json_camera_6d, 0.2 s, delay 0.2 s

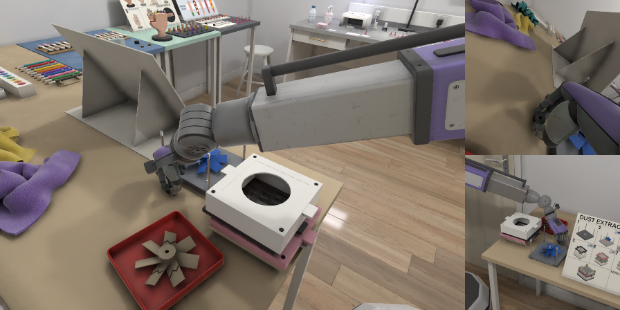R -142 71 650, -4 81 58, -60 -49 63, 17, tips 15 30 122, 24 61 123, 6 61 123, -8 30 72, -16 30 63. Base. Camera 1216, 5 -81 -58
{"arm": {"position": [-0.142, 0.071, 0.650], "rotation": [-0.797, 0.322, -0.511, -0.602, -0.487, 0.633], "gripper": 0.017, "thumb": [0.015, 0.030, 0.122], "index": [0.024, 0.061, 0.123], "middle": [0.006, 0.061, 0.123], "ring": [-0.008, 0.030, 0.072], "little": [-0.016, 0.030, 0.063]}, "base": [0.000, 0.000, 0.000]}

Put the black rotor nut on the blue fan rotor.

{"arm": {"position": [-0.142, 0.068, 0.648], "rotation": [-0.797, 0.323, -0.511, -0.602, -0.487, 0.632], "gripper": 0.002, "thumb": [0.017, 0.050, 0.114], "index": [0.022, 0.051, 0.120], "middle": [0.005, 0.051, 0.118], "ring": [-0.008, 0.028, 0.067], "little": [-0.016, 0.030, 0.059]}, "base": [0.000, 0.000, 0.000]}
